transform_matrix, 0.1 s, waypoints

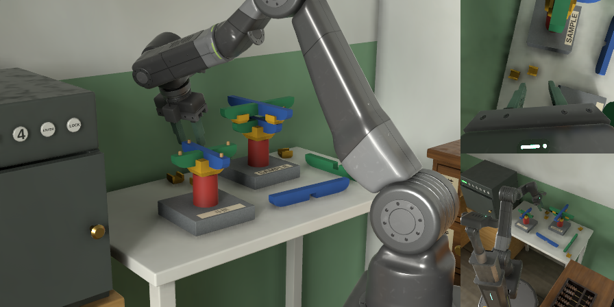R 610 -230 909, -5 -37 -93, -99 15 0, 46. Base. Camera -103 1054 1310, 41 -87 -28, -90 -43 -1
matrix: -0.141 -0.988 -0.055 0.610 -0.918 0.152 -0.366 -0.230 0.370 -0.001 -0.929 0.909; gripper: 0.046
base: 0.000 0.000 0.000

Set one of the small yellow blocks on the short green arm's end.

matrix: -0.222 -0.971 -0.084 0.616 -0.902 0.237 -0.361 -0.238 0.370 -0.004 -0.929 0.897
